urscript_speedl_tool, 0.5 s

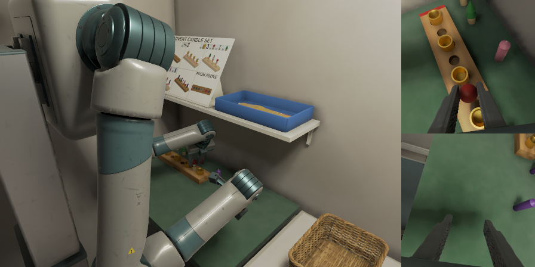R 65 609 648, -18 86 47, 72 -21 66, 59. L -36 633 1066, -22 87 45, 90 1 43, 32. Base. Camera 705, 0 41 91, 100 0 0

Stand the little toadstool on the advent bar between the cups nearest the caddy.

speedl(in_tool([0.000, 0.000, 0.000, 0.00, 0.00, 0.00]), a=5) # right
rq_move(138) # right
speedl(in_tool([-0.010, 0.000, 0.019, 0.00, 0.00, 0.00]), a=5) # left
rq_move(255) # left
set_base([0.000, 0.000, 0.000])
